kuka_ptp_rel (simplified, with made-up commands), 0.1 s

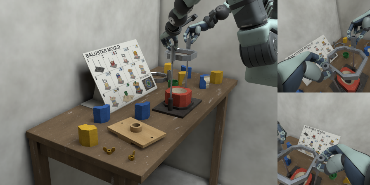R joints 144 66 53 135 43 6 -3, 451 -149 307, 7 60 -80, 100 -8 3, 15, tips 12 26 104, 20 54 105, 5 53 105, -9 36 47. L joints 162 7 13 124 -17 -2 6, 452 27 307, -11 -44 -89, -95 30 -2, 14, tips 13 -26 104, 21 -53 106, 5 -53 105, -8 -36 47. Torso joints 751. Base. Camera -98 1198 598, 49 -79 -36, -85 -53 0

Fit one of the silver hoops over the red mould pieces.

R: PTP_REL {A1 -0.28, A2 0.20, A3 -0.21, A4 0.16, A5 -0.23, A6 0.39, A7 -0.31}
R: GRIP(0.1)
L: PTP_REL {A1 -0.19, A2 -0.07, A3 0.03, A4 0.11, A5 0.00, A6 0.31, A7 -0.08}
L: GRIP(0.0)
